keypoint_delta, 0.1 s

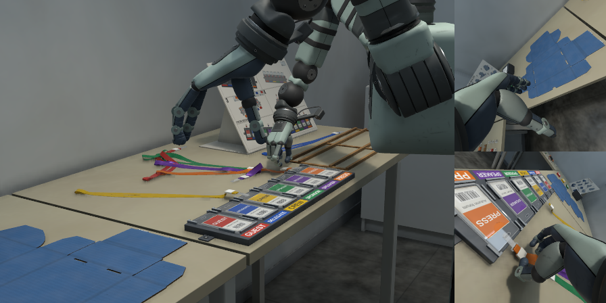R 140 409 1483, 7 100 -4, -54 0 -84, 16, tips 14 19 91, 14 59 92, 6 37 62, -8 34 56. L -10 156 716, 0 100 0, 98 0 -20, 81, tips 13 10 103, 18 -89 104, 3 -90 105, -11 -90 102. Base. Camera 427, 0 24 97, 100 2 0

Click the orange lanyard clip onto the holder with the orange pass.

R489505506521497483528497489t500500500i500501500m500500500r500500500 L499500500501500500501501500 B500500500
